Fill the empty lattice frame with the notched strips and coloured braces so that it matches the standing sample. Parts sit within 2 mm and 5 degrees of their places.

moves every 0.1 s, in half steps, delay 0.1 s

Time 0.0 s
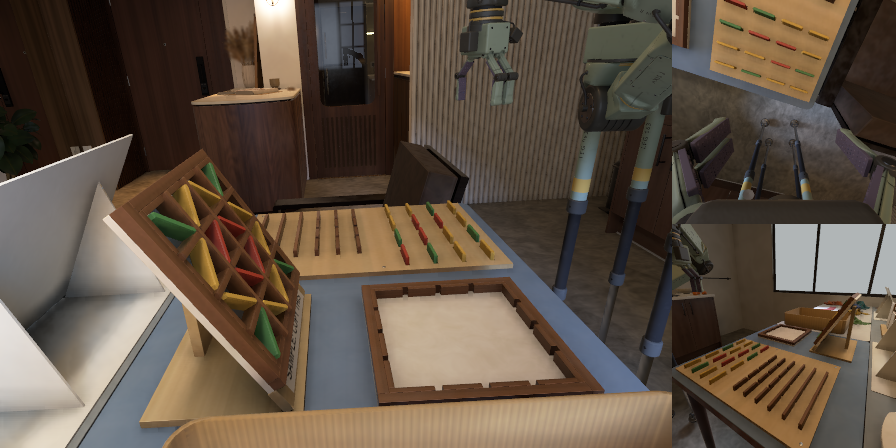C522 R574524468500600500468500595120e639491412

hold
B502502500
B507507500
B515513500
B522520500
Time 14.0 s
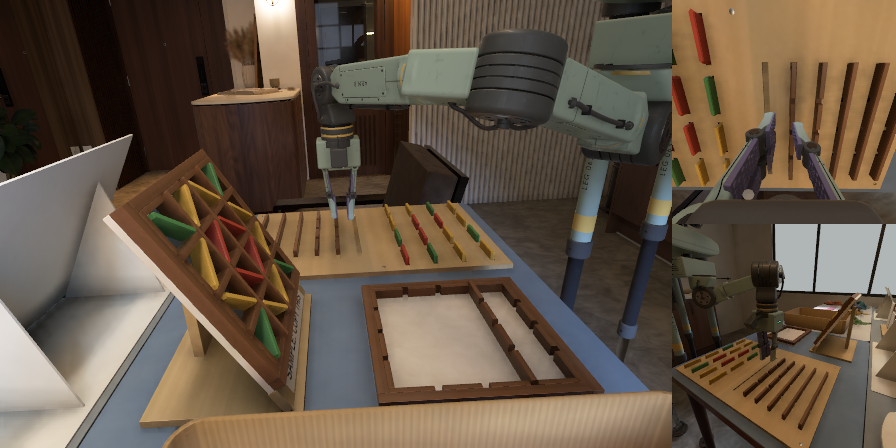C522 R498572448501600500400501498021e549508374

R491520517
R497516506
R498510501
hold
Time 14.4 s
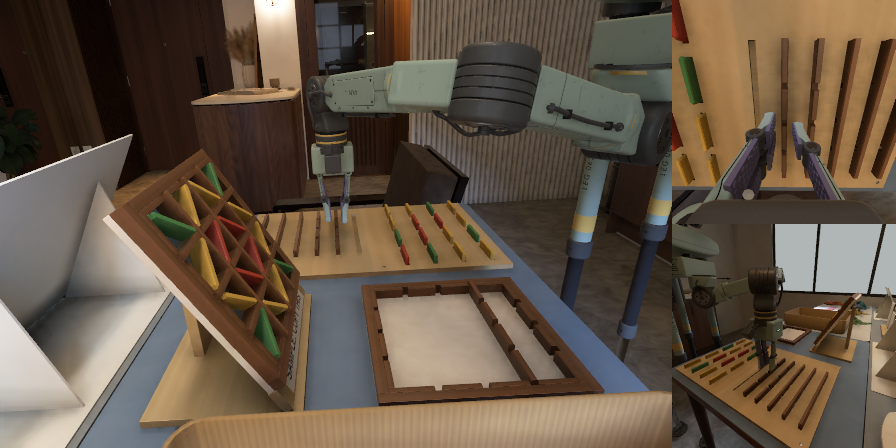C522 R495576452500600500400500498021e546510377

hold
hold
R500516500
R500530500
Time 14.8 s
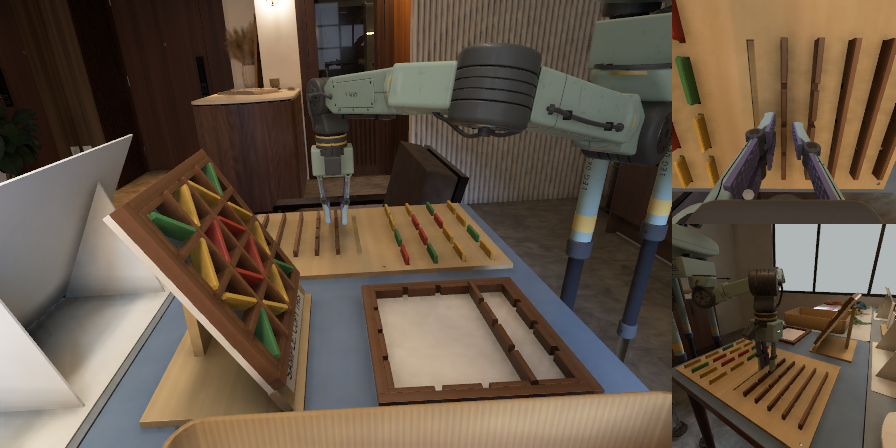C522 R495577452500600501400500498021e546510377

R501530502
R503520501500500500479
R502510499
R499504498
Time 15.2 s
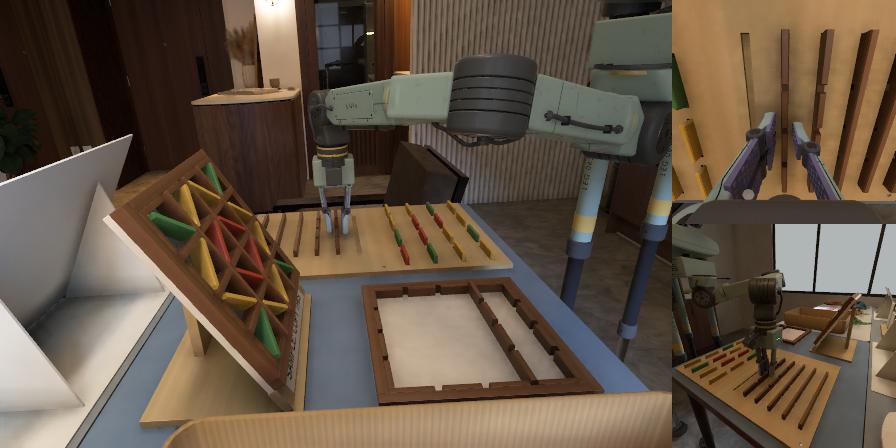C522 R495582452500600500400500498016e545513377

hold
hold
hold
hold
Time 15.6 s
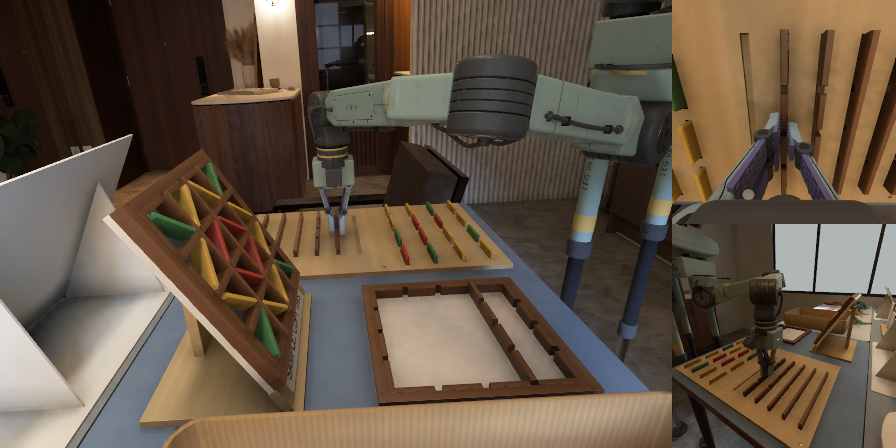C522 R495582452500600500400500498008e545513377

R500478500
R502456499
R506448487
R512454470
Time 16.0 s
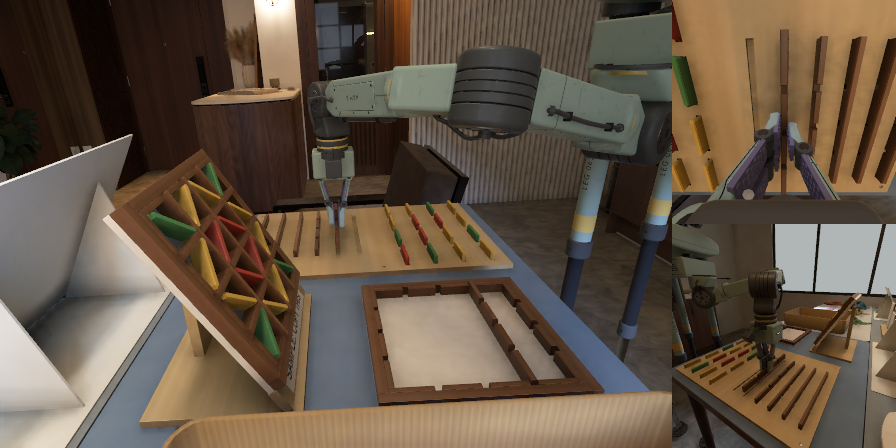C522 R495577452500600501400500498007e546511377

R522464443
R535478424
R538490411
R542496401
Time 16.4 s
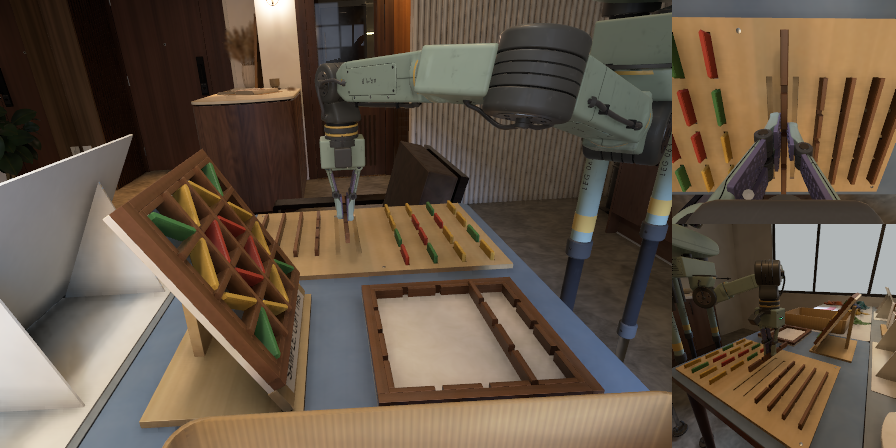C522 R501570439499600501400499498007e554507368

R542500401499500498500
R544500400
R543500403
R542500401
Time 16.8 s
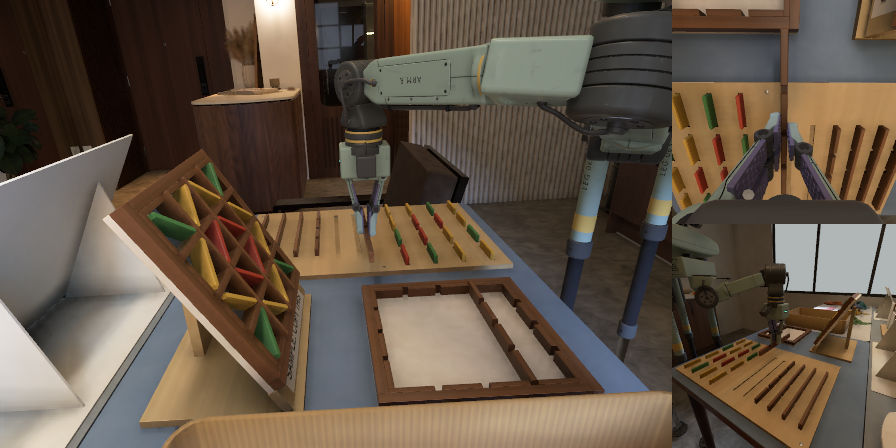C522 R510570417500600500400500498007e570507352

R540502402
R542502401
R543500403
R542500404
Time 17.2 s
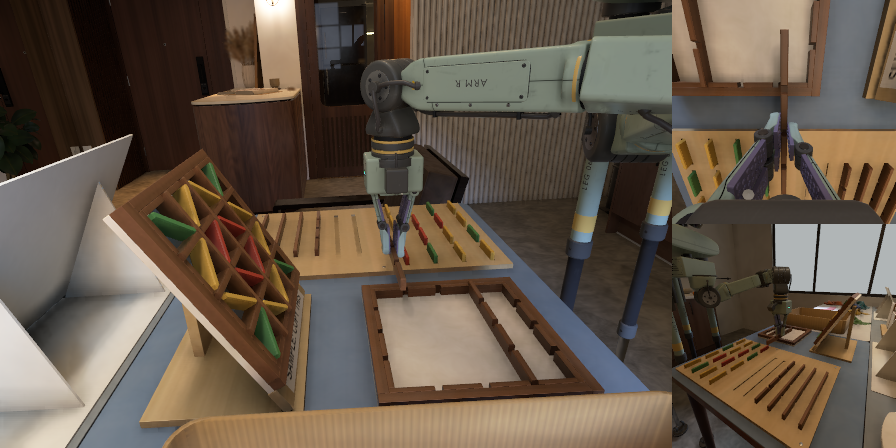C522 R520570396500600501400500498007e589508341

R540500402
R542500401
R539504408
R536508414
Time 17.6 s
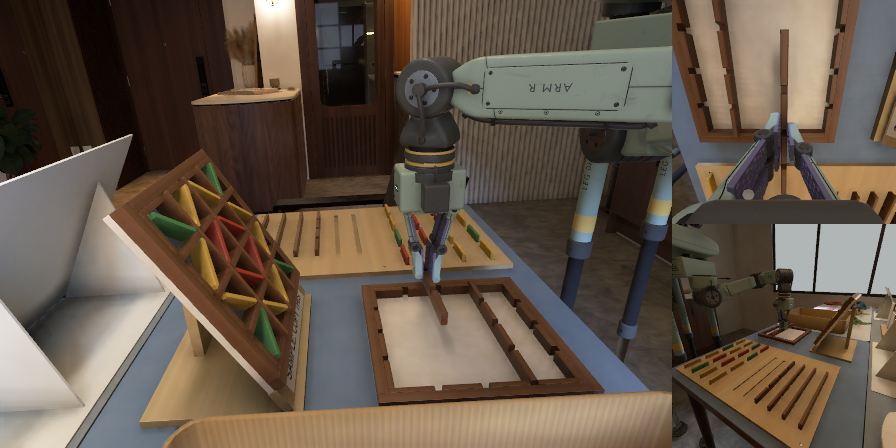C522 R529570375500600501400500498007e608511335

R530512432
R524516449
R514518469
R508516482
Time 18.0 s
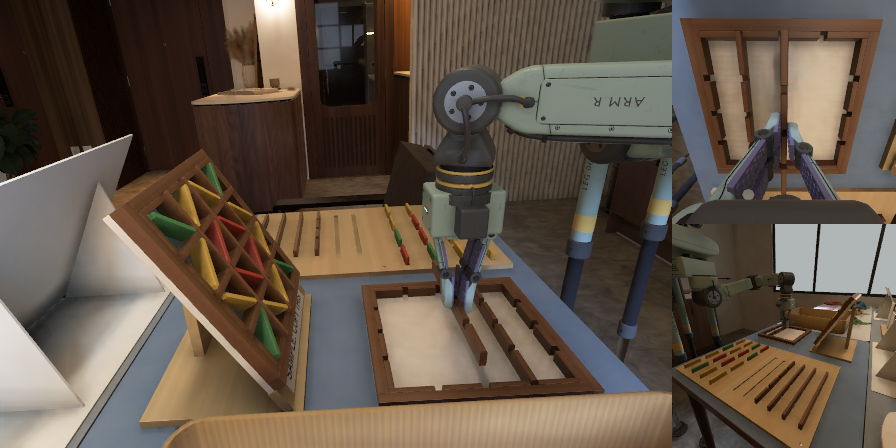C522 R535573361500600501400500498007e620514333

R502514492
R501512497
R500508500
R500504500
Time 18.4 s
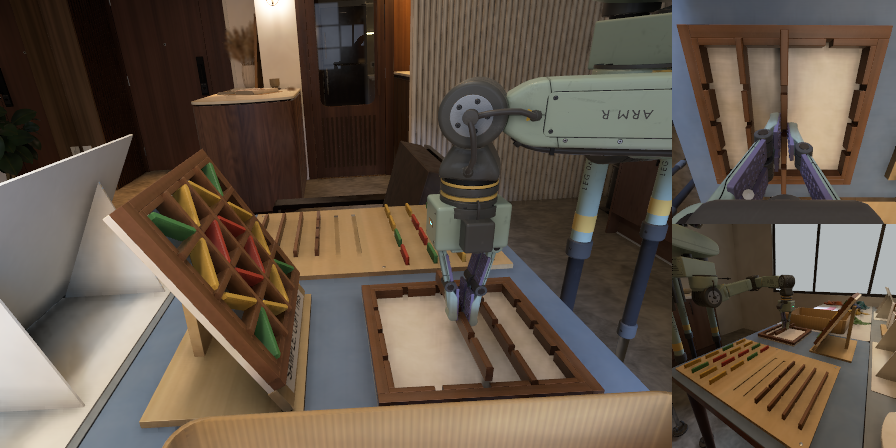C522 R535576360500600500400500498007e621516333

R500502500
hold
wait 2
R498502501
R498506501
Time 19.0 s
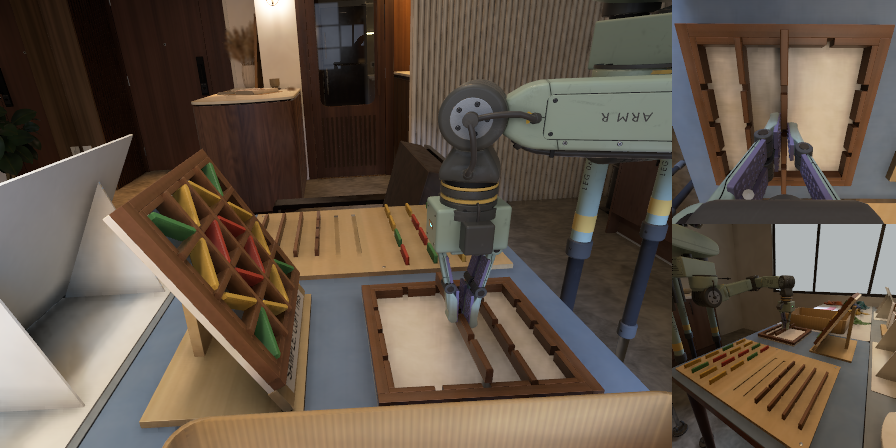C522 R535576360500600500400500498007e621516333

R500510500
R501512502
R500514500
R500516500
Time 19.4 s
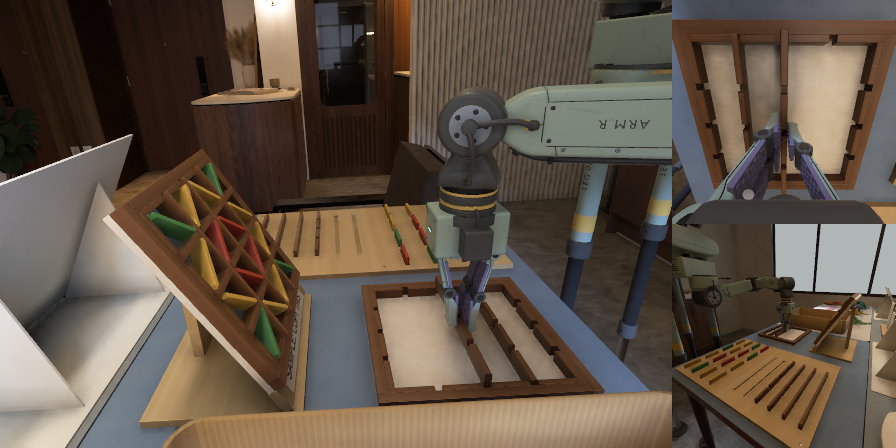C522 R535578360500600500400500498007e621517332

R500514500
R500510500
hold
hold
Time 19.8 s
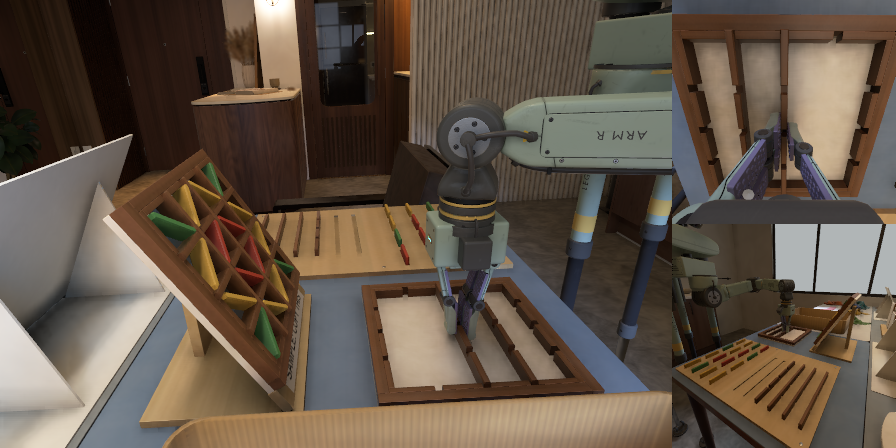C522 R535581360500600500400500498007e621518332

hold
R500500500500500500514
hold
hold
hold
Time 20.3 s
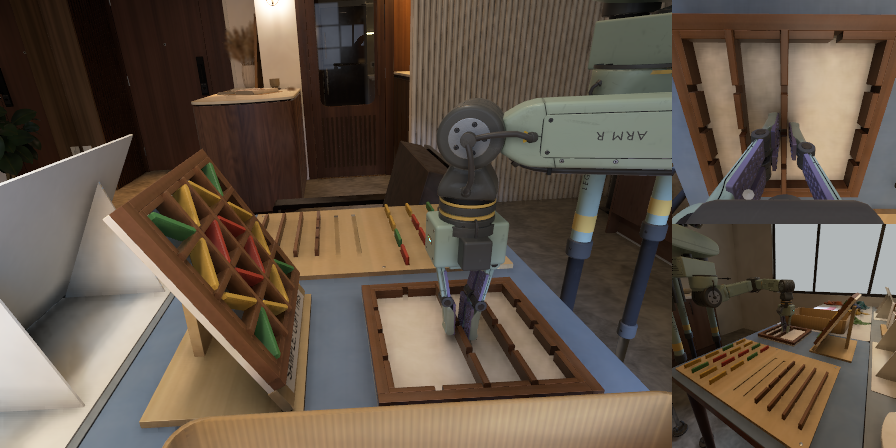C522 R535581360500600500400500498015e621518332

hold
hold
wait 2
R500482500
R499462503
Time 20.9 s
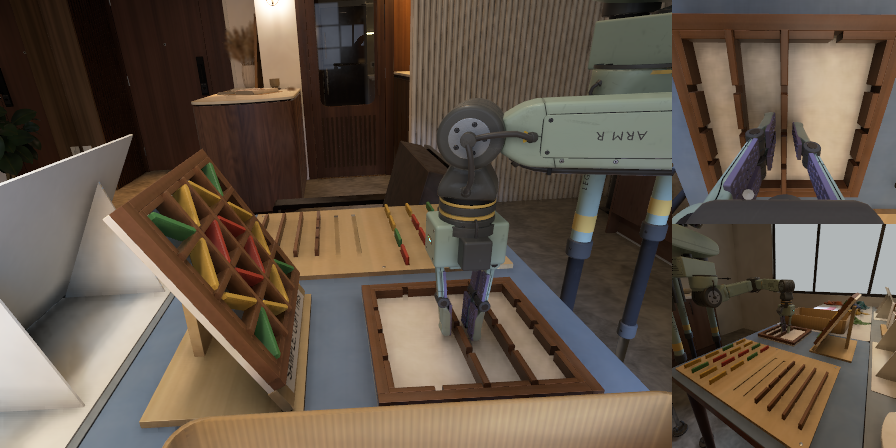C522 R535580360500600500400500498021e621518332

R492456514
R484462528
R470472552
R461482571
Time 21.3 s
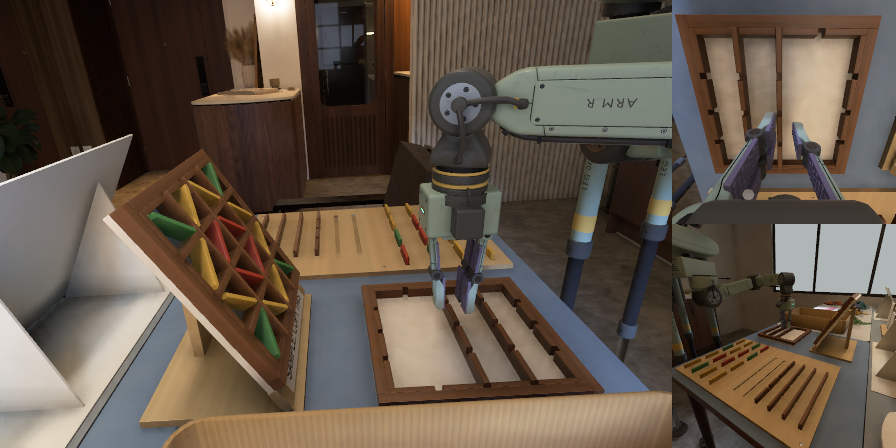C522 R533572364500600500400500498021e619514333

R450492589
R446498598
R447500600
R447500600
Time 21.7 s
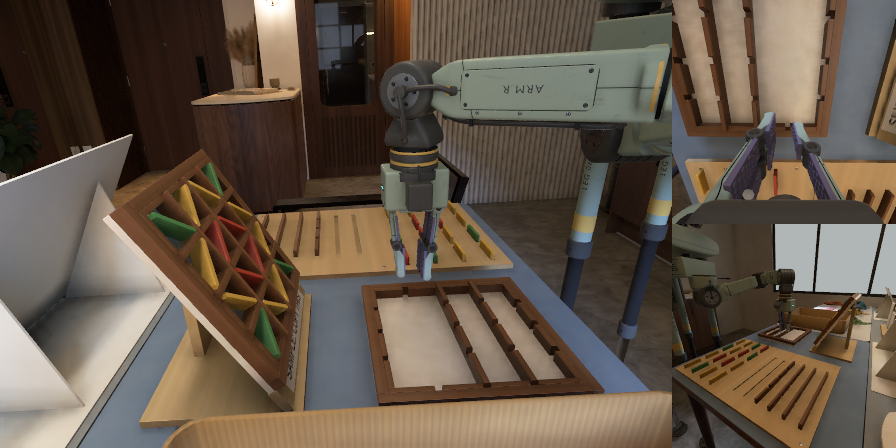C522 R522570384500600500400500498021e602511336

R444500599
R444500599
R445500601
R445500601
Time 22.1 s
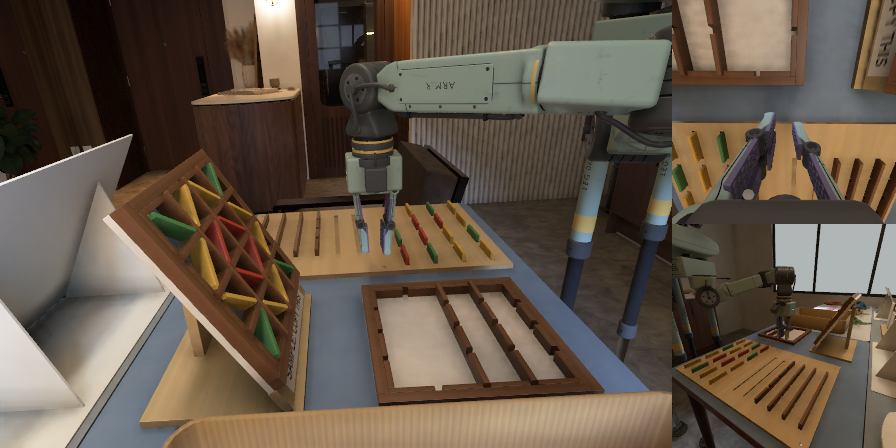C522 R510570405501600500400501498021e581509345

R444500599
R444500599
R444500599
R446500598
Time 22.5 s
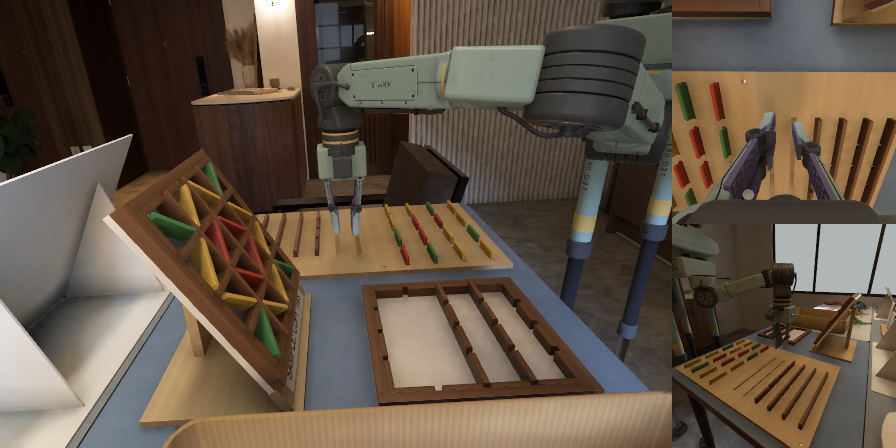C522 R497570430501600500400501498021e557508363

R449504592
R454508584
R464514565
R473518546
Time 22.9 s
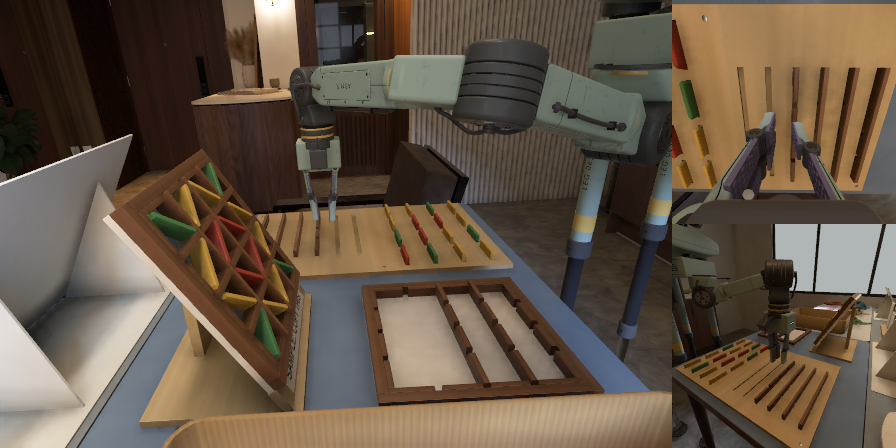C522 R487572448501600500400501498021e545510379

R482520529
R489520518
R495516507
R498510501
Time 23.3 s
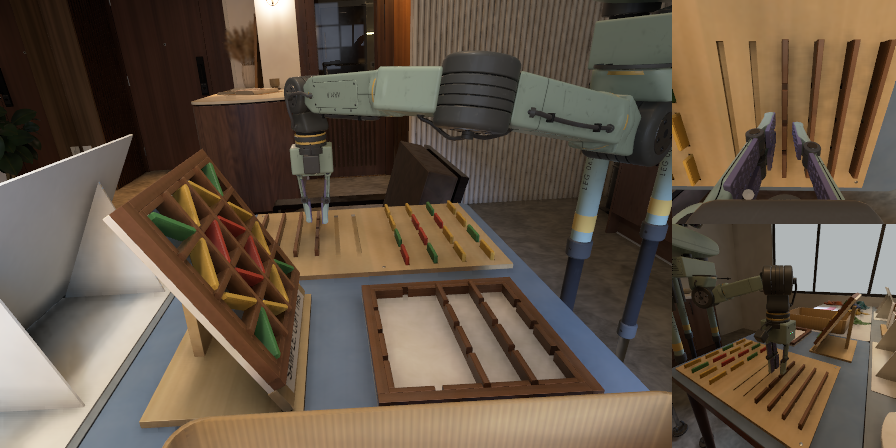C522 R485576452501600500400501498021e543512383

hold
hold
hold
R500516500
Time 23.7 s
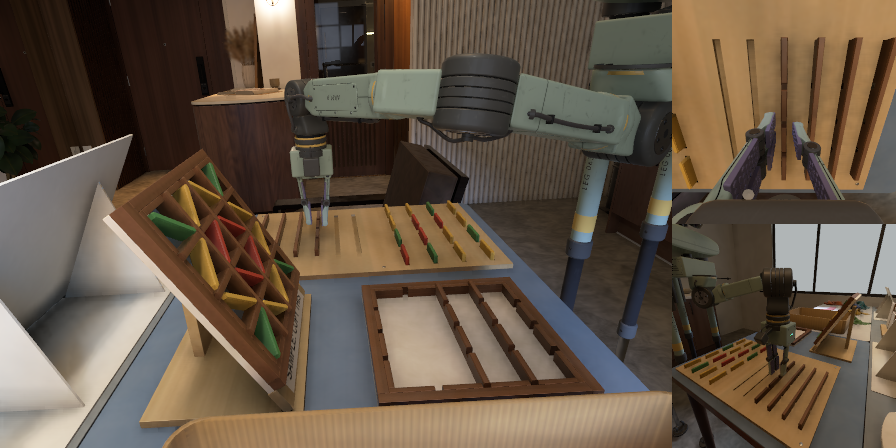C522 R485577452500600500400500498021e543513383

R500530500
R500530500
R500520500500500500479
R500510500
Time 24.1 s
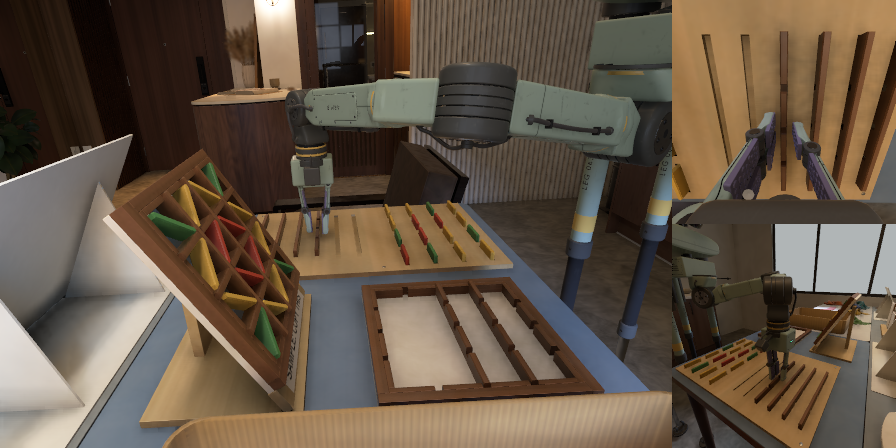C522 R484582452500600500400500498021e542515382

hold
R500502500
hold
hold
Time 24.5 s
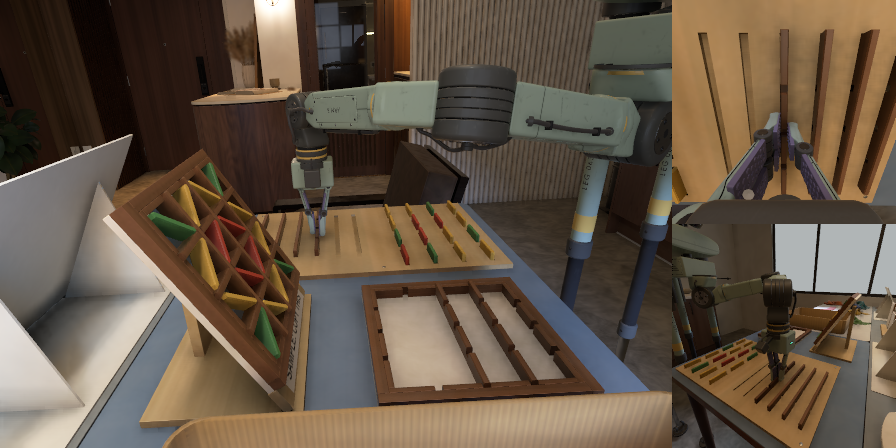C522 R484583452500600500400500498008e542516382

hold
hold
R500478500
R502456499
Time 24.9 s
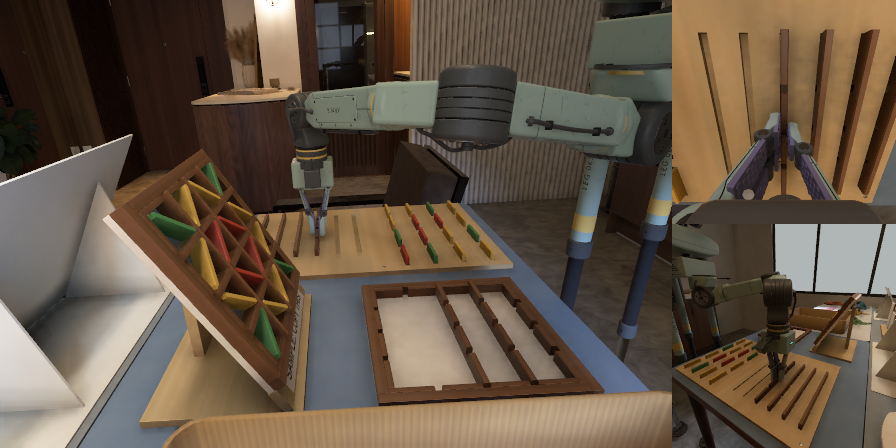C522 R485582452500600500400500498007e542516382

R505446485
R514454469
R523464445
R531478422
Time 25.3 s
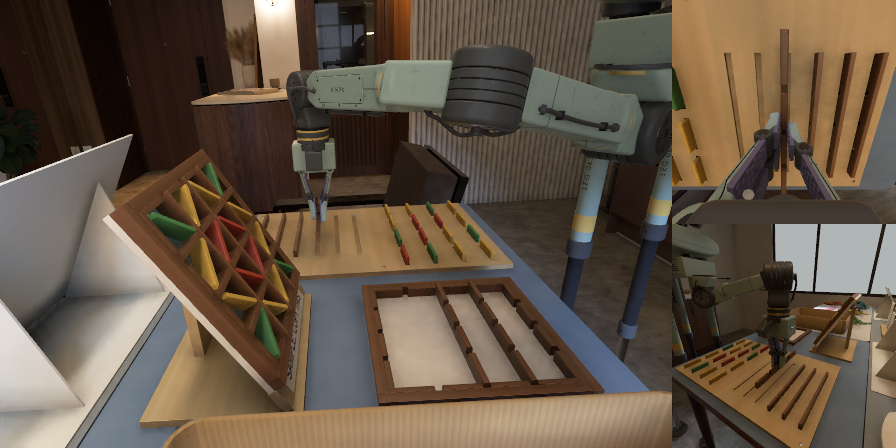C522 R487571445500600500400500498007e547510377

R536490410
R539498403
R539500403
R539500401
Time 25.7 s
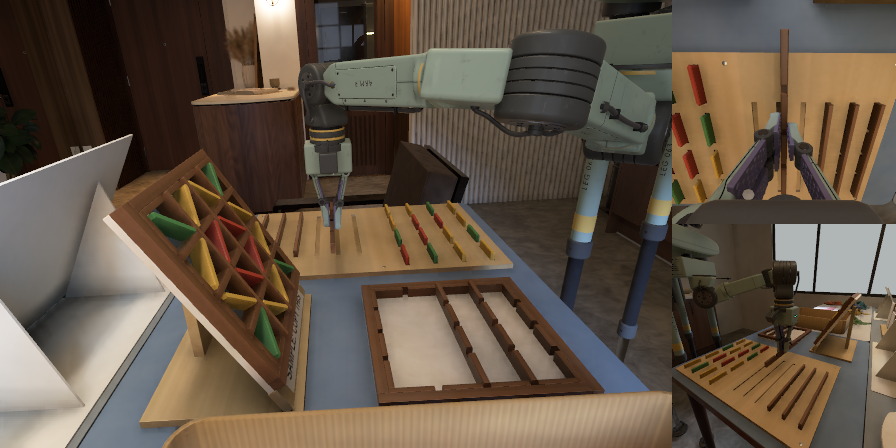C522 R494570428499600500400499498007e556508365

R539500403
R539500403
R539500403
R539502401
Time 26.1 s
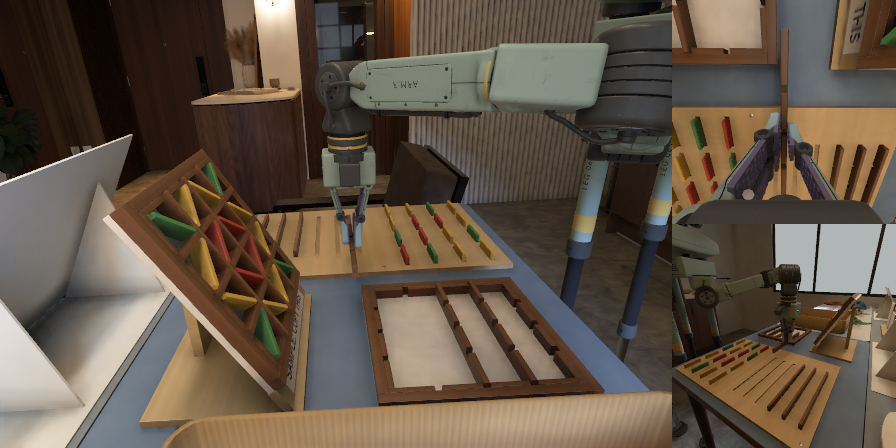C522 R503570407500600501400500498007e571509351

R539500401
R540500402
R540500402
R539500403
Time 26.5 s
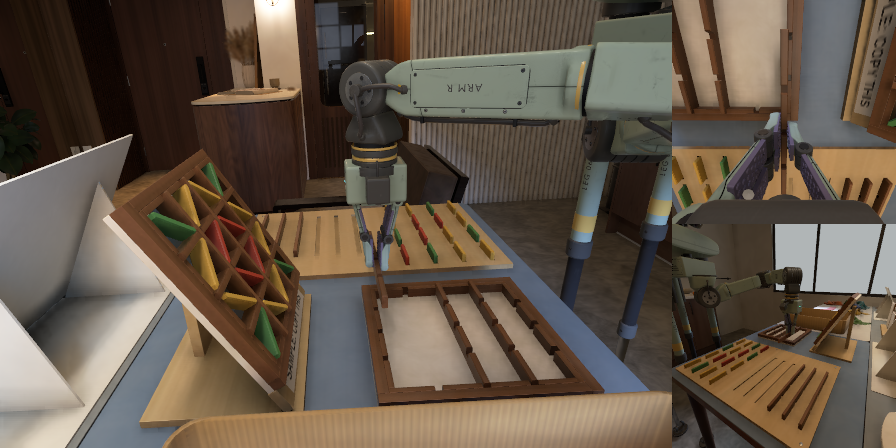C522 R512570385500600501400500498007e588510341

R538504406
R534508415
R527512431
R521516449
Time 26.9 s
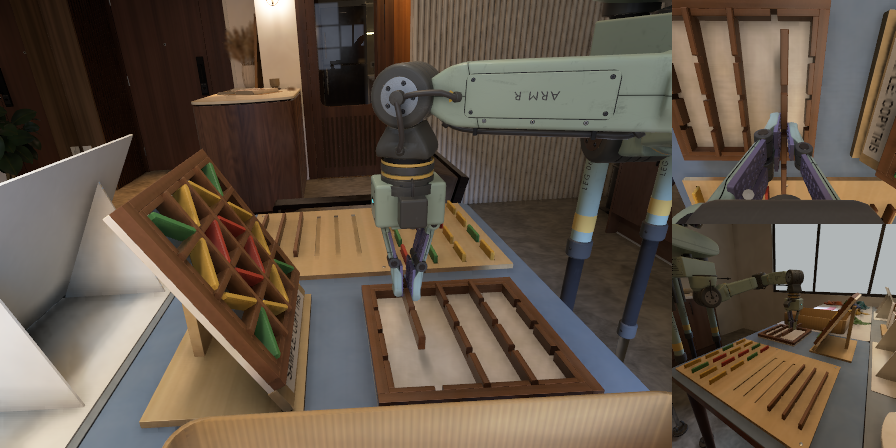C522 R520571365500600501400500498007e606513335

R513518467
R508518482
R502514492
R501510497
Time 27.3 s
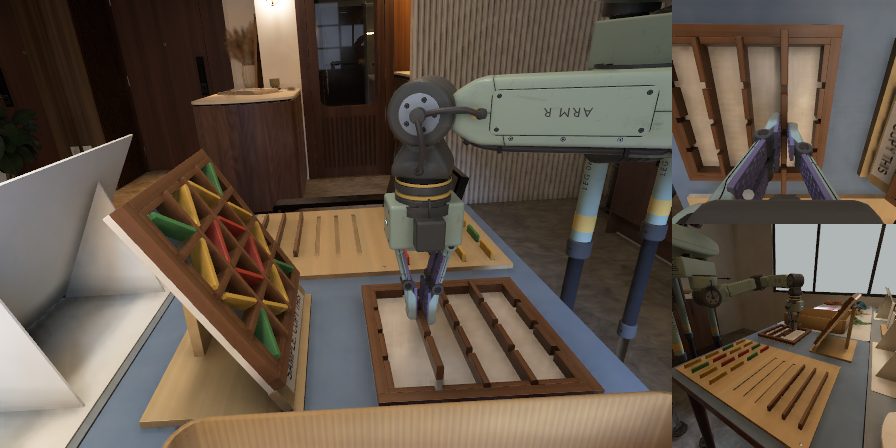C522 R522575360500600500400500498007e609515334

R500508500
hold
hold
hold
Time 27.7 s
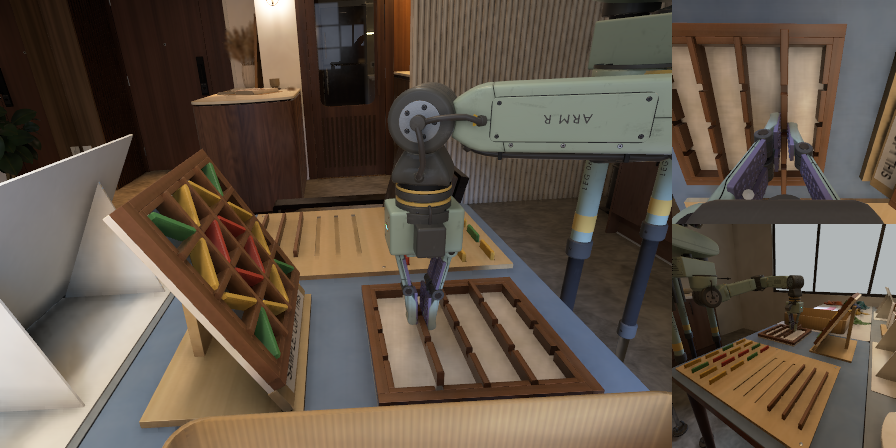C522 R522576360500600500400500498007e609515334

R500504500
R500506500
R501510502
R499512503
R500516500
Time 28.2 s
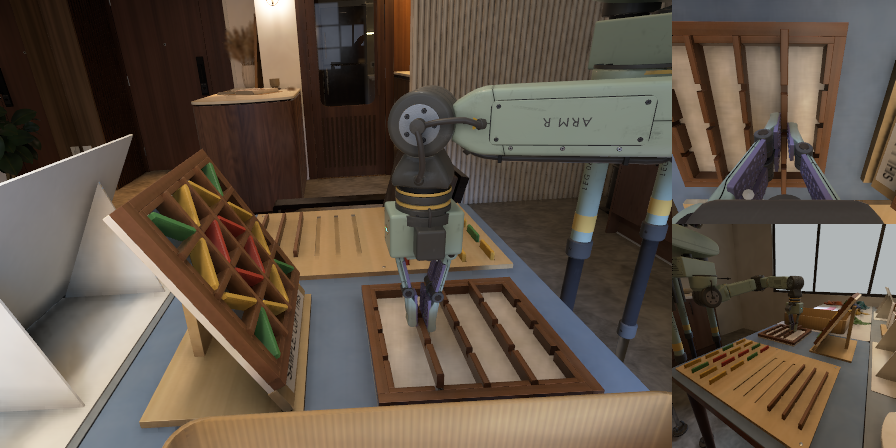C522 R522577360500600500400500498007e609516334

R500516500
R500514500
R500510500
hold
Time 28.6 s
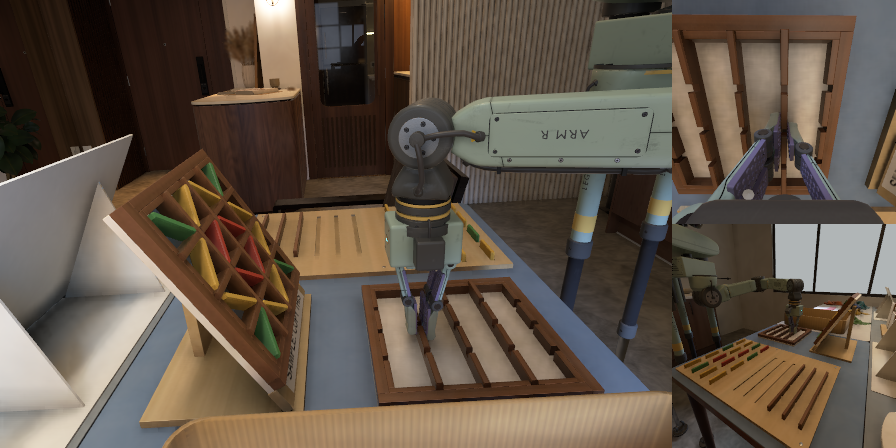C522 R522581360500600500400500498007e609517333

hold
hold
R500500500500500500514
hold
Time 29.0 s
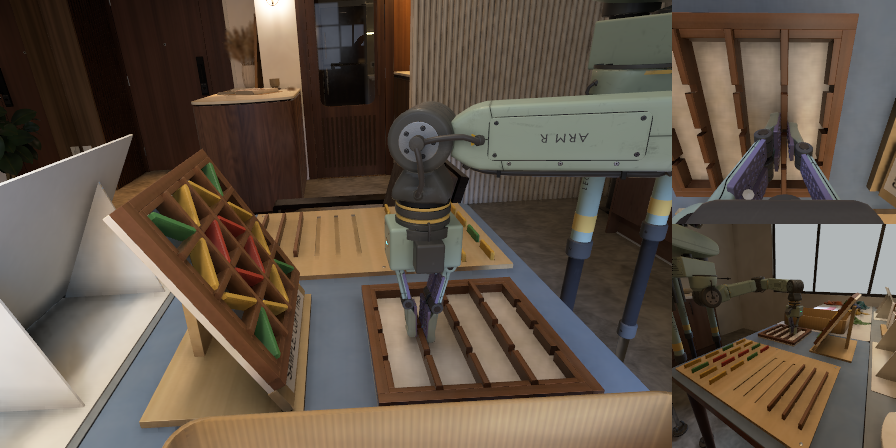C522 R522581360500600500400500498007e609518333

hold
hold
hold
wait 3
R500480500
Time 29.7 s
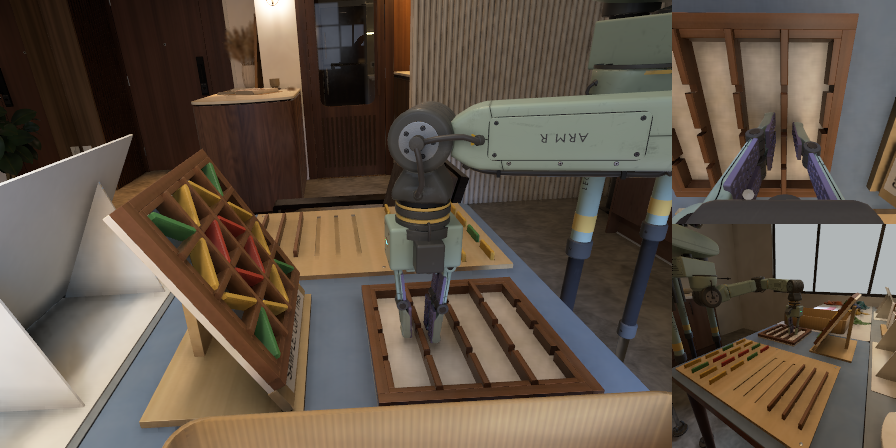C522 R522581360500600500400500498021e609518333

R499462503
R495456515
R489462532
R479472556
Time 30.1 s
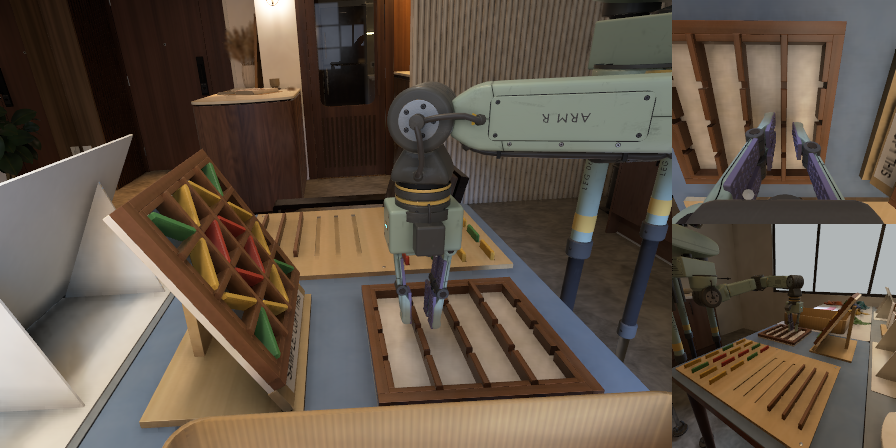C522 R522575361500600500400500498021e608515334

R471482577
R466492594
R462498601
R458500607500500500500
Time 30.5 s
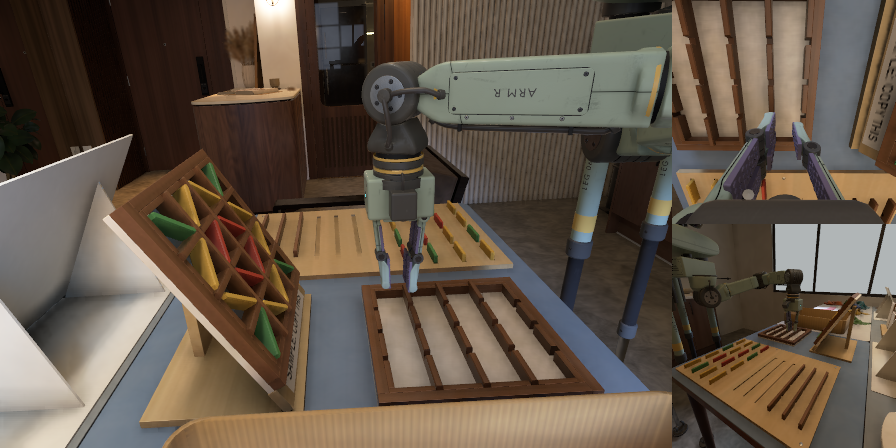C522 R516570376500600500400500498021e597511337

R456500604
R454500603
R452500600
R450500601
